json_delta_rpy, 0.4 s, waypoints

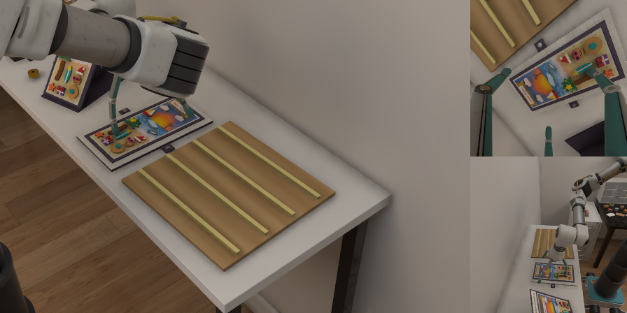R 484 176 44, 22 1 -97, -54 84 -11, 175, tips 0 -96 200, 83 48 200, -83 48 200. Base. Camera -70 -912 925, 45 62 -65, 81 -59 0

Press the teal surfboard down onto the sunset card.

{"arm": {"position": {"x": 1.0, "y": -2.1, "z": 0.3}, "index": {"index_x": 0.8, "index_y": 0.4, "index_z": -0.5}, "middle": {"middle_x": -0.2, "middle_y": 0.2, "middle_z": -0.2}}, "base": {"forward": 0.0, "left": -0.1, "turn_left": 0.0}}
